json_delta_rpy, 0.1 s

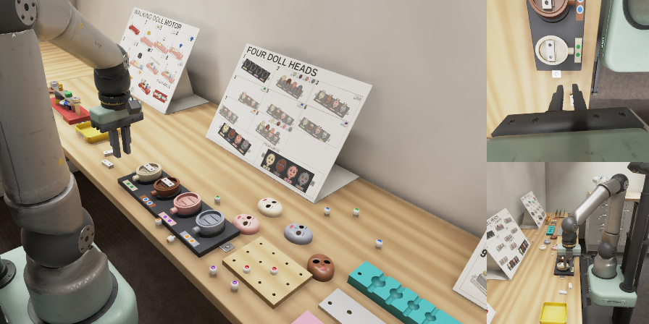R 271 208 71, 0 0 -100, -100 -8 0, 17. Base. Camera -98 -594 558, 60 61 -52, 73 -68 5

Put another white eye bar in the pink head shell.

{"arm": {"position": {"x": -3.4, "y": 16.1, "z": -3.6}, "rotation": {"roll": 0.2, "pitch": 0.2, "yaw": 0.4}}}
